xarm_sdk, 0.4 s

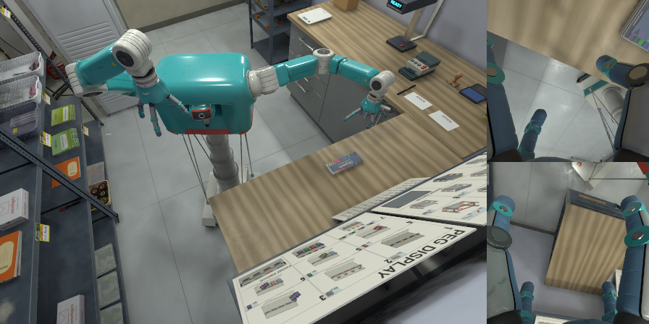R 352 -24 502, 0 0 -100, 0 100 0, 126, tips 0 -73 123, 72 0 123, 0 72 123, -72 0 123. L 26 738 132, 1 0 -100, 99 14 1, 79, tips 0 46 123, 93 0 111, 0 -46 123, -96 0 108. Base. Camera 873 300 1027, -55 -11 -83, -7 99 -8
right.set_servo_cartesian([351.8, -24.1, 501.7, 179.9, -0.1, -180.0])
right.set_gripper_position(850)
right.move_thumb(0.0, -72.6, 123.2)
right.move_index(72.4, 0.0, 123.3)
right.move_middle(0.0, 72.4, 123.3)
right.move_ring(-72.4, 0.0, 123.3)
left.set_servo_cartesian([26.2, 738.1, 131.5, 179.4, 0.4, 98.3])
left.set_gripper_position(532)
left.move_thumb(0.0, 46.3, 123.2)
left.move_index(93.2, 0.0, 111.2)
left.move_middle(0.0, -46.0, 123.3)
left.move_ring(-96.2, 0.0, 108.3)
base.move(0.0, 0.0, 0.0)

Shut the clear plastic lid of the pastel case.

right.set_servo_cartesian([352.2, -24.1, 501.7, 179.9, -0.1, -180.0])
left.set_servo_cartesian([24.1, 740.0, 131.5, 179.8, 0.1, 98.3])
left.set_gripper_position(534)
left.move_thumb(0.0, 45.9, 123.0)
left.move_index(96.0, 0.0, 108.5)
left.move_middle(0.0, -46.4, 123.3)
left.move_ring(-96.3, 0.0, 108.3)
base.move(0.0, 0.1, 0.0)
